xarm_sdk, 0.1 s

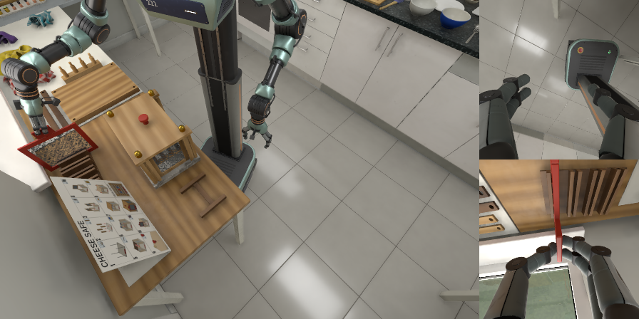R 529 -455 1030, 39 -14 -91, 47 88 6, 1, tips 0 -10 144, 12 9 146, -12 9 146. L 115 289 829, 0 0 -100, 1 -100 0, 90, tips 0 54 145, 12 -53 147, -12 -53 147. Base. Camera 726 489 1734, -46 -22 -86, -40 92 -2
right.set_servo_cartesian([528.7, -454.9, 1029.6, 175.9, 24.1, 150.1])
right.set_gripper_position(10)
right.move_thumb(0.0, -9.5, 144.5)
right.move_index(11.5, 9.2, 145.9)
right.move_middle(-11.5, 9.0, 146.3)
left.set_servo_cartesian([114.9, 288.8, 829.2, 179.9, 0.1, 0.3])
left.set_gripper_position(605)
left.move_thumb(0.0, 54.1, 145.3)
left.move_index(11.5, -52.6, 146.7)
left.move_middle(-11.5, -52.9, 146.8)
base.move(0.0, 0.0, 0.0)

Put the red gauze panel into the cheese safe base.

right.set_servo_cartesian([528.6, -454.9, 1043.5, 175.9, 24.1, 150.1])
right.set_gripper_position(0)
right.move_thumb(0.0, 13.2, 131.7)
right.move_index(11.5, -8.2, 137.4)
right.move_middle(-11.5, -9.8, 137.3)
left.set_servo_cartesian([114.7, 288.7, 829.2, 179.8, 0.1, 0.3])
left.set_gripper_position(607)
left.move_thumb(0.0, 54.1, 146.1)
left.move_index(11.5, -52.2, 146.5)
left.move_middle(-11.5, -53.2, 146.8)
base.move(0.0, 0.1, 0.0)
